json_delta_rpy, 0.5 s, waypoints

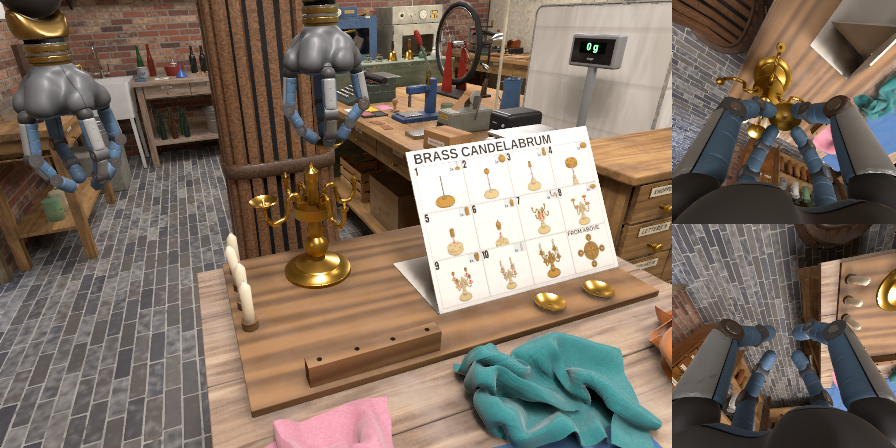R 487 -435 284, 0 0 -100, 81 58 0, 40, tips 0 -30 179, 30 0 179, 0 30 179, -30 0 179. L 534 -23 318, 1 0 -100, 16 99 0, 32, tips 0 27 177, 28 0 178, 1 -25 178, -29 -1 178. Base. Camera 1278 -249 515, -86 27 -44, 32 95 -4

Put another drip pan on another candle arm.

{"right": {"position": {"x": 0.1, "y": -0.1, "z": -0.1}, "index": {"index_x": -0.1, "index_y": 0.1, "index_z": 0.0}, "middle": {"middle_x": 0.0, "middle_y": -0.1, "middle_z": 0.0}, "ring": {"ring_x": 0.1, "ring_y": 0.0, "ring_z": 0.0}}, "left": {"position": {"x": -102.4, "y": -58.5, "z": -33.8}, "rotation": {"roll": 0.3, "pitch": 0.6, "yaw": -16.3}, "grip": 0.09, "thumb": {"thumb_x": 0.0, "thumb_y": -6.2, "thumb_z": -2.8}, "index": {"index_x": -12.8, "index_y": -0.1, "index_z": -6.1}, "middle": {"middle_x": -0.2, "middle_y": 11.4, "middle_z": -5.6}, "ring": {"ring_x": 12.3, "ring_y": 0.5, "ring_z": -5.7}}}
